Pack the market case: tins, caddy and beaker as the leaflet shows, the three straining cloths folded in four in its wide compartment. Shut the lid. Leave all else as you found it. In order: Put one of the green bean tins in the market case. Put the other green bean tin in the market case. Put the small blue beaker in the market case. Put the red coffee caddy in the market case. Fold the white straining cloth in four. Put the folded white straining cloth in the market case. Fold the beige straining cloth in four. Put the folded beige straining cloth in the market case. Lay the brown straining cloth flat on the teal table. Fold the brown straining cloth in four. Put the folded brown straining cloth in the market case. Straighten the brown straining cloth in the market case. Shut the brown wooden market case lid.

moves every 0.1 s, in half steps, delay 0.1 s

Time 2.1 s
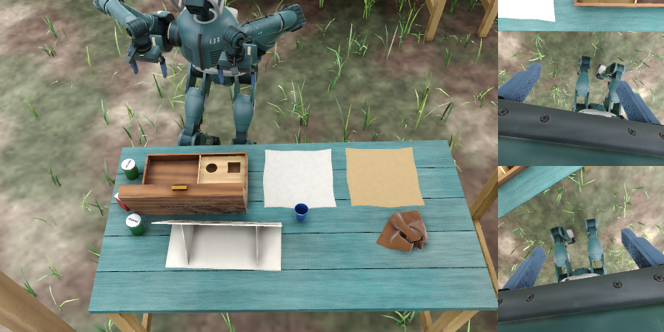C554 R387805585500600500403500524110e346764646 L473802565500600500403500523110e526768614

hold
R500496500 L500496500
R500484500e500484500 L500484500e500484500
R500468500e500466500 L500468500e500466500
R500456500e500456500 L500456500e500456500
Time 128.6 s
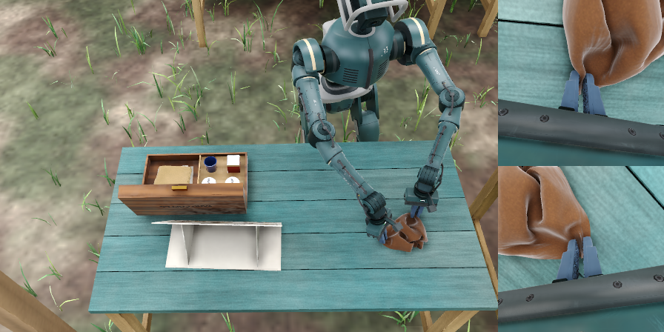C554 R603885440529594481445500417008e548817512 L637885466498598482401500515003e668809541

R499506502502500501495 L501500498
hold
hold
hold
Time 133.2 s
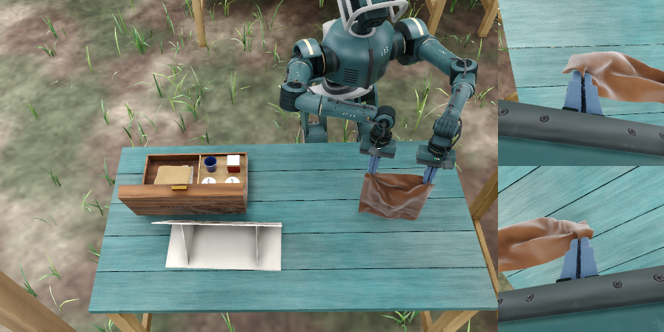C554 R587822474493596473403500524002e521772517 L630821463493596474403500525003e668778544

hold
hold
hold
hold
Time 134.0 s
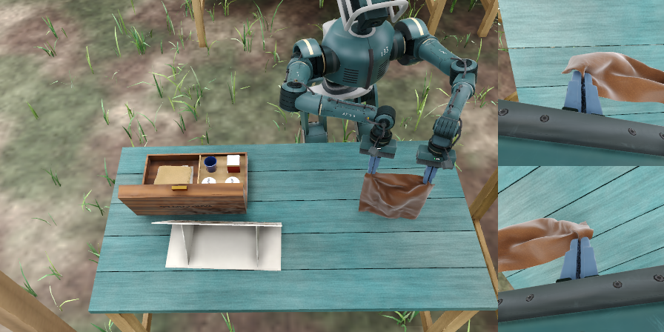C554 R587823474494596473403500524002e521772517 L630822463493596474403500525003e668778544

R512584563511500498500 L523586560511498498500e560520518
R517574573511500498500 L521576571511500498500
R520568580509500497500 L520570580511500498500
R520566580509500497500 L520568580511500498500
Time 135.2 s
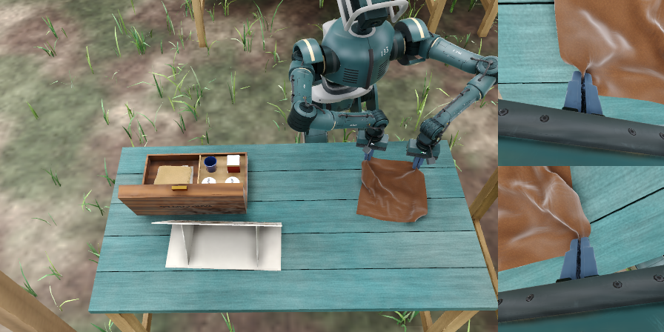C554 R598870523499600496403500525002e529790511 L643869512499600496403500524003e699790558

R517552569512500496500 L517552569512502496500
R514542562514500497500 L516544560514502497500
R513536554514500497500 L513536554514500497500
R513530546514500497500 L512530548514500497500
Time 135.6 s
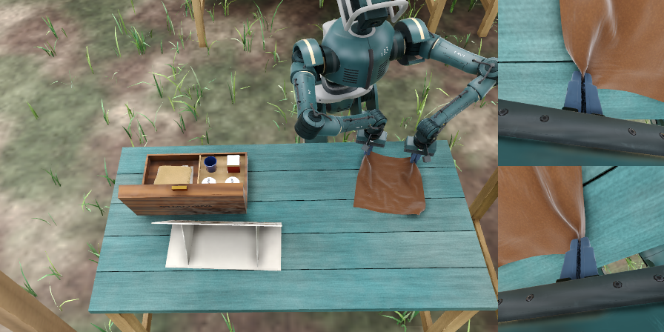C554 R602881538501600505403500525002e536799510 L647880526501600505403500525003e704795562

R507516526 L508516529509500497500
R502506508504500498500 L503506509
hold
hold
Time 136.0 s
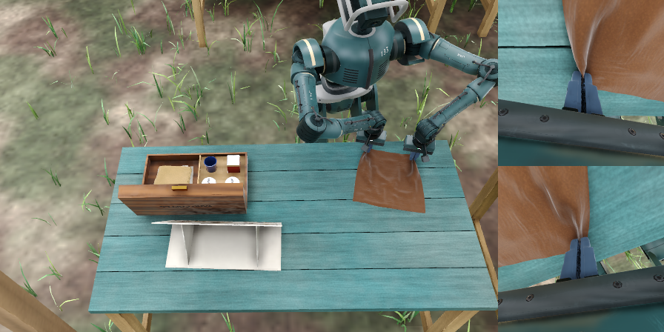C554 R603884543503599510403500525002e538803510 L648884531503599510403500524003e704797562

R500498500
hold
R497500501500500500534 L501500498500500500533
R494500501 L504500498
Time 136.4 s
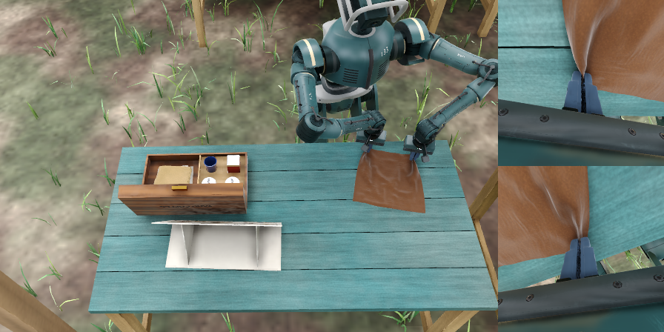C554 R603884543503599510403500525002e537803510 L648884531503599510403500525003e704797562

R493502503 L507500500
R491502503 L509500501
R490502505499500502500 L510502499499500502500
R487502506 L509502497
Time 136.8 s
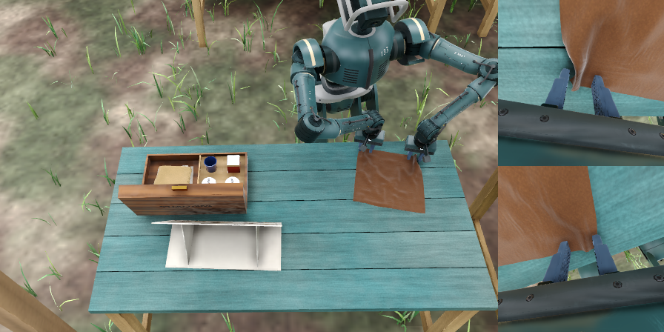C554 R602884543503599510403500525036e536804510 L650884531503599510403500525036e705797563

R487502506 L511502498
R482502505498500499500e490494501 L513502499
R480504506e488490500 L514502497e506496506
R477504506497500501500e486494500 L517502497498500499500e502490504
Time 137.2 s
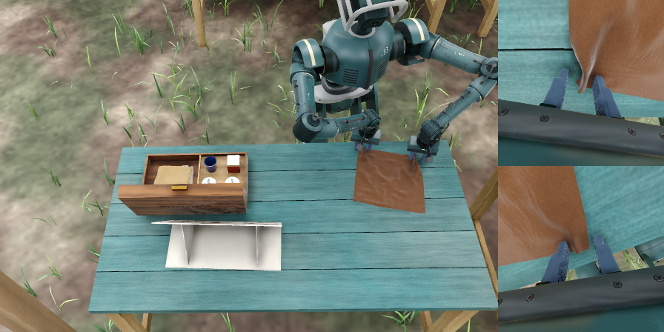C554 R598885545502600509403500525036e534802510 L653884531502599510403499525036e707797565

R475482505493500503500 L517504497e506496506
R476448504488500504500 L519504496497500501500
R485428483485500505500 L519488496493500503500
R497428450485500505500 L519460496489500502500
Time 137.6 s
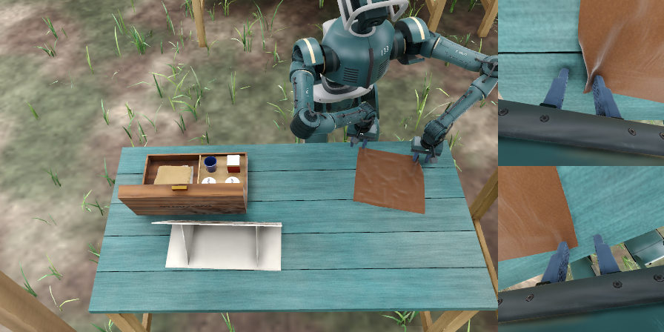C554 R593876544500600501403500525036e531795510 L657884530501600507403500525036e709796568

R508436422488500504500 L507438500489500502500
R513450406491500503500 L489430510492500502500
R515458400492500502500 L471432519494500501500
R514460397492500502500 L456434527497500501500e493466500
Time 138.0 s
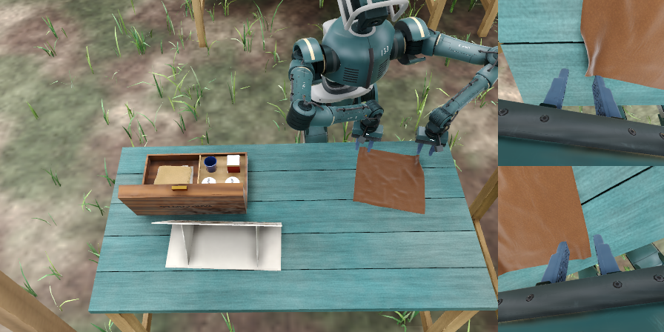C554 R595865528498600494403500525036e528788511 L656871531500600501403500525036e712792573

R516462398491500503500e501478506 L445444533e484464487
R519464398489500502500e512480503 L438454533e476468477
R530482403486500503500e530494498 L431468529
R548512412483500503500e557508494 L428486522
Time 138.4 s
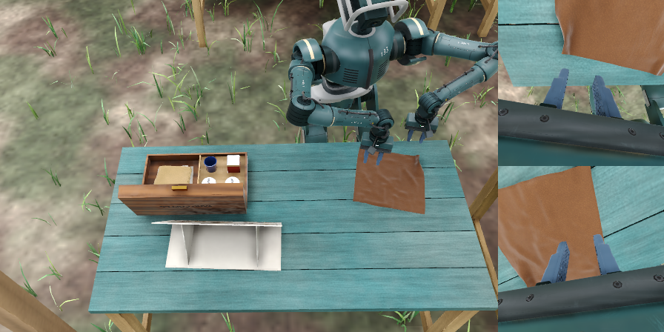C554 R600857503496599486403500525036e530784512 L642859539500600500403500525036e708783569

R561536421483500503500e578520494 L426510514
R567548427481500504500 L427536505
R552542446483500503500 L443538499499500502500
R526522474 L473520497
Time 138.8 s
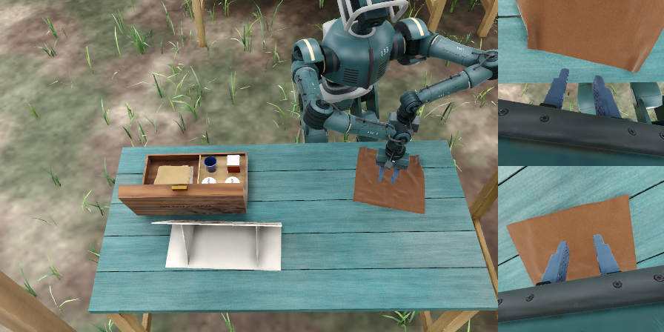C554 R611864489493597475403499525036e542788511 L628864541500600500403500525036e699784559

hold
L500500500
hold
hold
R506530483 L507532493
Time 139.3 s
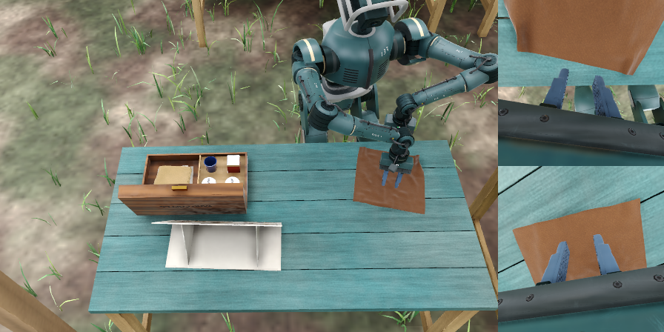C554 R613865487493596473403500525036e546790511 L627865540500600500403500525036e696785556

R513560465501500498500 L513564487
R515574459 L514570485
R512566463 L512560489501500498500
R507550478e521530504 L509550494e495520492
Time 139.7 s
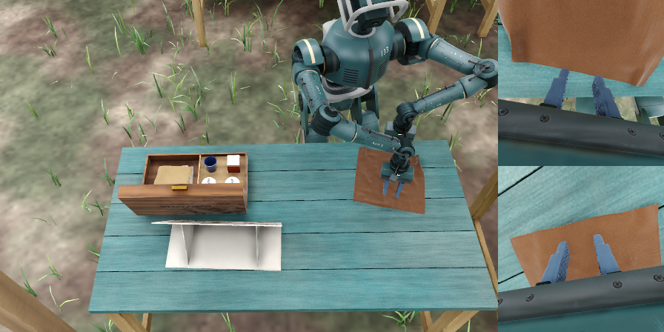C554 R615876481493596473403500525036e550797511 L629875538500600500403500525036e696792555

R504538491 L506542494
R502530497 L502532497
R500524500 L500524500
R500512500 L499512502
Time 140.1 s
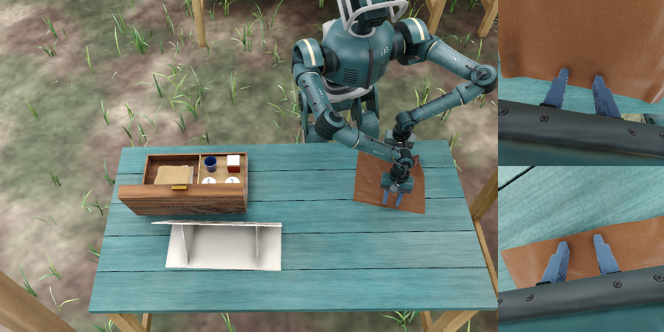C554 R616885478493596473403500525036e554803511 L630885537500600500403500524036e695797554

L500504500
hold
hold
R499508502503500499490 L500504500500500500490
R499508502503500499490 L500504500500500500490
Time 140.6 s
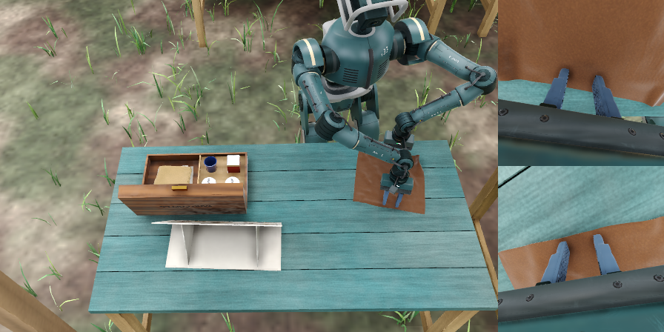C554 R616886478493596473403500525036e554804512 L630886537500600500403500525036e695797554

R500508500500500500490 L500504500500500500490
R500508500500500500490
R500508500500500500490
R499508502501500498491 L502504501500500500490
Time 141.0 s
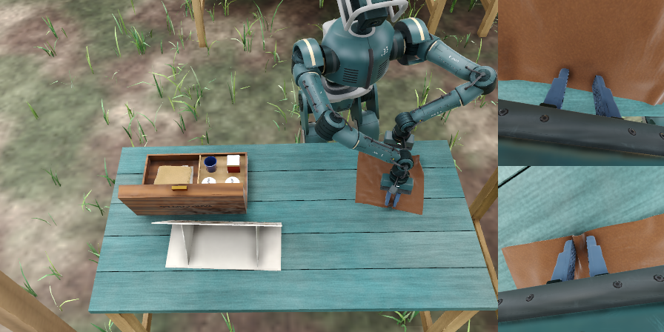C554 R616886478493596473403500525017e554804512 L630886537500600500403500525033e695797554

L503504499500500500490
L503504499500500500490
R500508500502500501500 L500504500500500500492
hold
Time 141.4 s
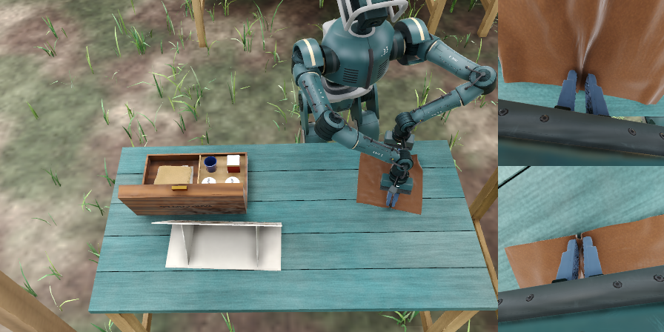C554 R616886477494596473403501525009e554804512 L630886537500600500403500525010e695797554

hold
R499508502500500500503
hold
hold
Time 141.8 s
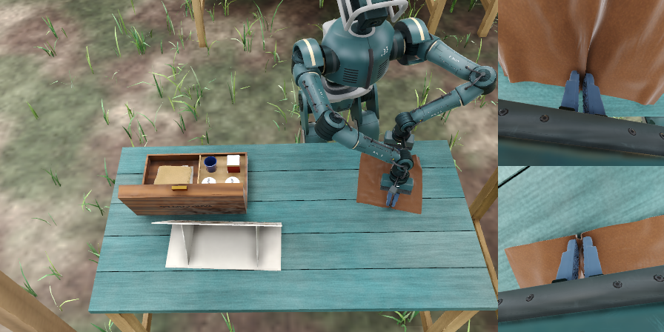C554 R616886478493596473403500525012e554804512 L630886537500600499403500525008e695797554

R497508501502500501497 L500504500503500499505
hold
L502504501500500500500
L502504501500500500497
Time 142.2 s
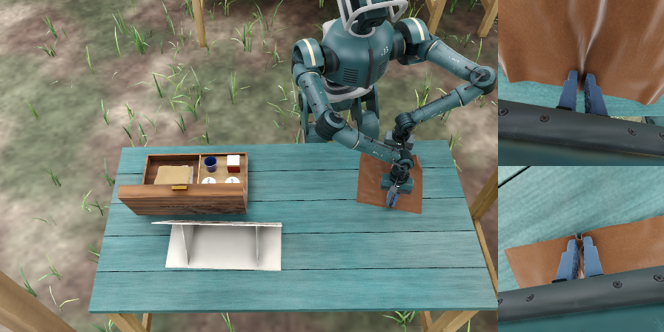C554 R616886477493596473403500525010e554804512 L630886537500600501403500525012e695798554

L502504501500500500500
R499506502500500500495 L500504500500500500495
R499504502500500500495 L500500500500500500495
R498504499 L500498500
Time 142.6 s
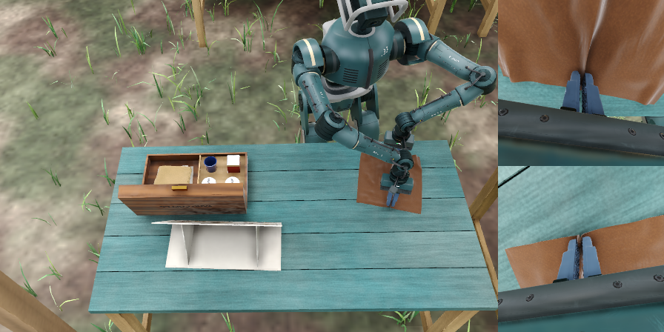C554 R616885478493596473403500525006e554804512 L630886537500600500403500525003e695798554

hold
hold
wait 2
R523464494494500501500 L526462493494500501500
R548428486489500502500 L549426487489500502500
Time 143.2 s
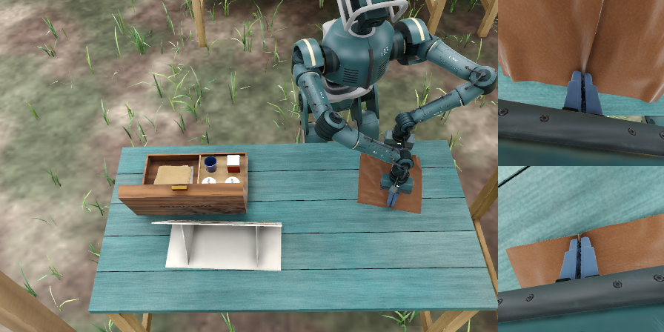C554 R616886478493596473403500525003e554804512 L630886537500600500403500525002e695797554

R562410486488500504500e556458517 L559410486488498504500
R559412486488500504500e561458520 L559412486488498504500
R558412485486500503500e558460524 L559412483486500503500
R555416486486500503500 L555414486486500503500
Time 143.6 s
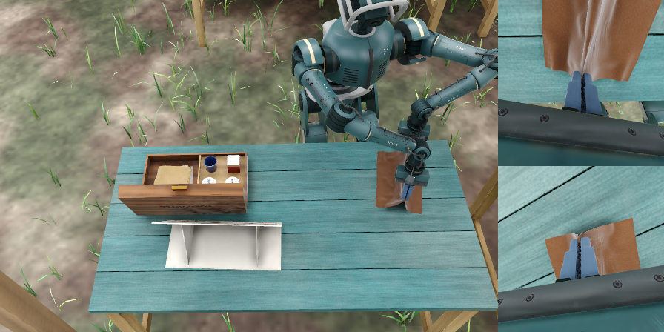C554 R628868474491593465403500525003e564796515 L642868534498600491403500524002e707787568

R540424490486500500500 L540422490488500500500
R515442495489500495500 L518440495491500496500
R469484504495500490500 L473482504495500490500e473468473
R432526513501500484500 L432526516502500482500e435476412
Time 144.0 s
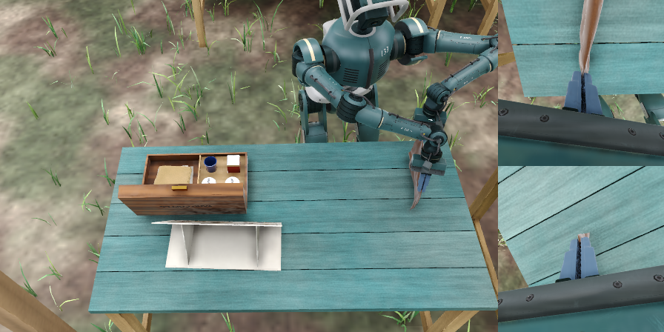C554 R636852473491590456403503525003e570789518 L650851532497598482403502524002e714781580

R417548517503498481500 L416548519504500479500e411488387
R420554520506498480500 L419554519505498482500e401502392
R432558520508498481500 L433558518505498482500
R440562516508498481500e416522490 L441560517506498480500
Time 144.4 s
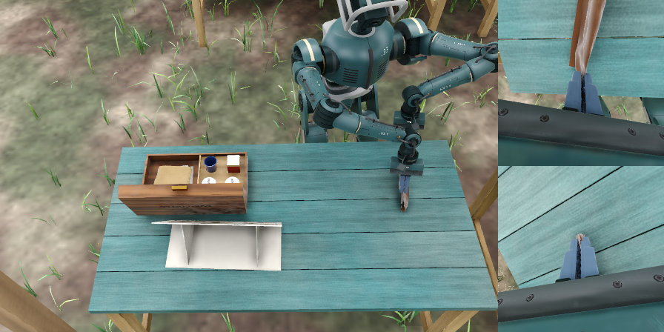C554 R620860476504591458404515524003e548788511 L634859535511598484404515524002e697778560

R444564513508498481500 L444562513506496480500
R445562514508498481500 L444562513508496481500
R447558516506498480500 L445560514508498481500
R451554513506498480500 L450556515505498482500
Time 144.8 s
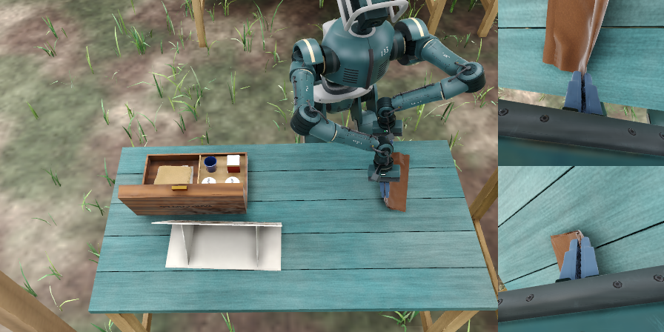C554 R608874479518591463407527523003e530795510 L622873539526596489407528522002e674786544

R456546509502498482500 L456546512499500483500
R464534508497500486500 L464532508497500486500
R481518507498500492500 L480518506498500492500
Le479498499
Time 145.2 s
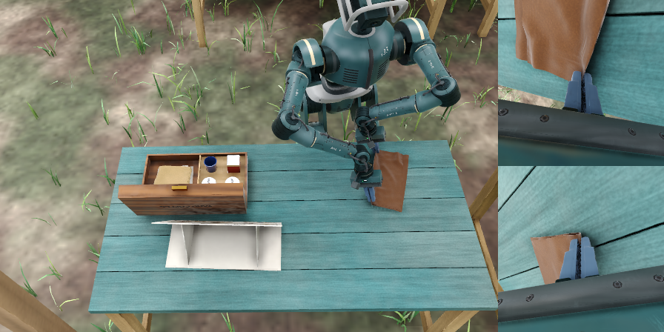C554 R598884482530588464411539523003e515802512 L612883541538592491411540522002e655795538

R501500498
hold
hold
hold
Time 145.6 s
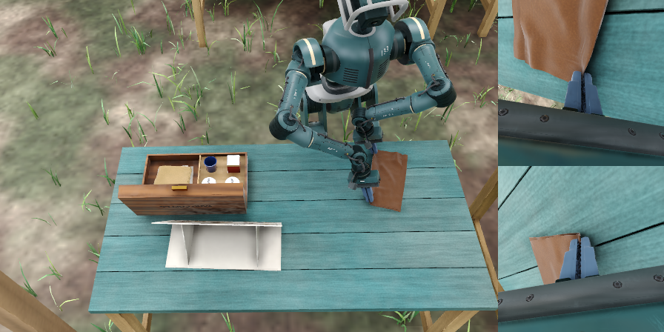C554 R597885482531588464411540523003e514803513 L611884542539591490411541522002e653794538

R489500502501500513527 L487502501503502514528
R477500506504500527500 L475502505508502529500
R467496510508500536500 L466492509509500537500
R462484511510500540500e533458493 L464474508510500540500
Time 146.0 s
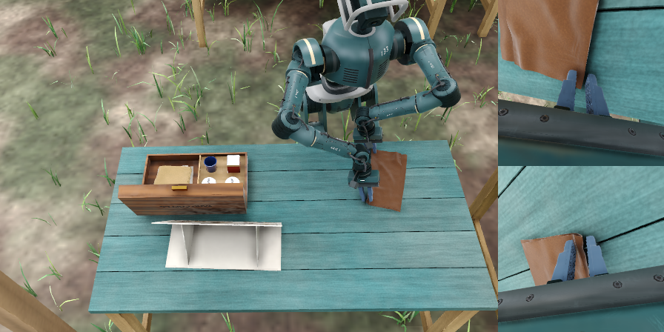C554 R594884483520592466407528523022e516801512 L608884542526596493407527524019e657795538

R473450511508500532500e525446498 L483442501508504532500
R493420510506496520500e515444503 L510420488505512522500
R508428517503472514500e501456506 L544434469502534516500
R515452524501446510500e496466507 L571460450500554512500
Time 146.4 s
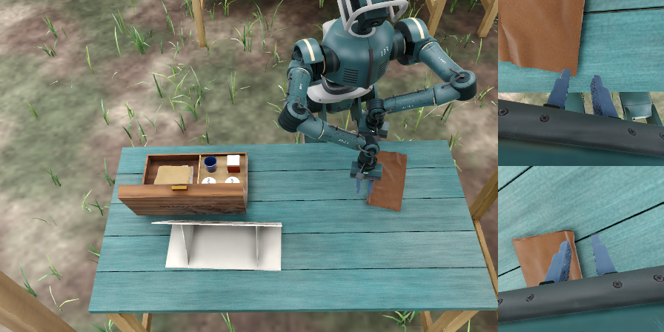C554 R590871486502596472401507516030e522788512 L608869540504600497407505537030e677789544

R519470526502434508500 L583476442500562512500
R521476530503430507500 L586480441498562511500
R521480533503430507500 L586482441498564511500
R522484536501430506500 L583484442498564511500
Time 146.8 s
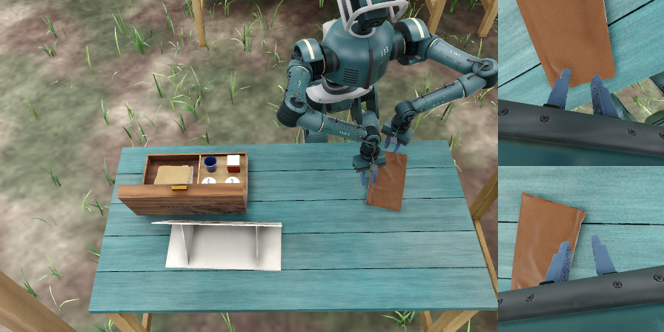C554 R594866492509596475404502472030e520785513 L624865529494600496429499570030e693788553

R523488539501430506500e499490502 L570488440498566511500
R521492540501430506500e504492501 L552494438498570511500
R523500546502430504500e506500499 L524502442496572509500
R521506552503430502500e504508498 L497508446495574508500
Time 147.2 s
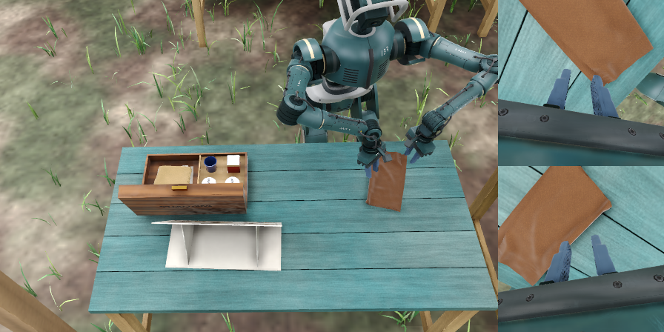C554 R599863500516597483431499427030e520784513 L638863515485599500471496596030e703792562

R522510555503430502500e508510495 L482512447493574507500
R521512552504436501500e510512495 L478512450495568508500
R513510532503460499500 L485508469496544507500
R503502509500486500500
